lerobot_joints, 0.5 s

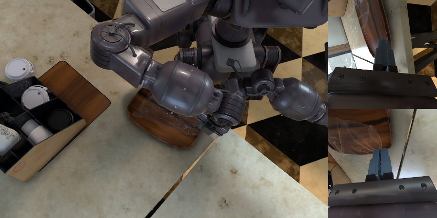R joints -46 130 93 121 -79 94 -78, 603 -254 897, -13 -17 -98, 58 79 -21, 2. L joints 98 28 -66 126 40 -58 119, 487 -201 832, 5 -83 -56, -5 55 -83, 0. Torso joints 49. Camera 901 -450 1760, -38 8 -92, 6 100 6
{"right_j1.pos": -45.8, "right_j2.pos": 130.3, "right_j3.pos": 92.6, "right_j4.pos": 120.7, "right_j5.pos": -78.7, "right_j6.pos": 93.9, "right_j7.pos": -78.2, "right_grip.pos": 2, "left_j1.pos": 97.9, "left_j2.pos": 28.4, "left_j3.pos": -66.0, "left_j4.pos": 126.3, "left_j5.pos": 39.7, "left_j6.pos": -58.1, "left_j7.pos": 119.1, "left_grip.pos": 0, "t1.pos": 48.9}

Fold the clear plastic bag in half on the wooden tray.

{"right_j1.pos": -47.1, "right_j2.pos": 135.1, "right_j3.pos": 86.1, "right_j4.pos": 118.2, "right_j5.pos": -82.6, "right_j6.pos": 86.8, "right_j7.pos": -76.8, "right_grip.pos": 0, "left_j1.pos": 97.8, "left_j2.pos": 28.4, "left_j3.pos": -66.1, "left_j4.pos": 126.4, "left_j5.pos": 39.7, "left_j6.pos": -58.1, "left_j7.pos": 119.1, "left_grip.pos": 0, "t1.pos": 49.1}
